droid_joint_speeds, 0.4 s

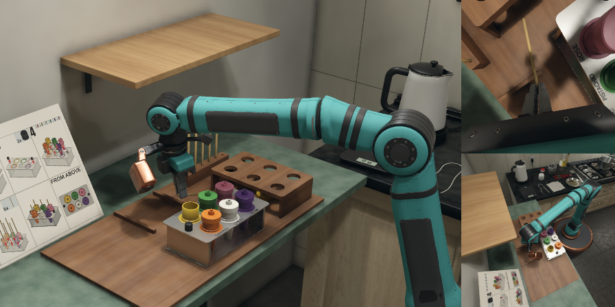R joints -34 11 87 -8 88 -50, 642 363 958, -2 -17 -98, -100 9 0, 4. Camera -778 1282 1885, 72 -54 -43, -58 -81 4

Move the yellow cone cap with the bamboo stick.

[0.12, -0.12, 0.18, -0.02, -0.10, -0.13, 1.00]
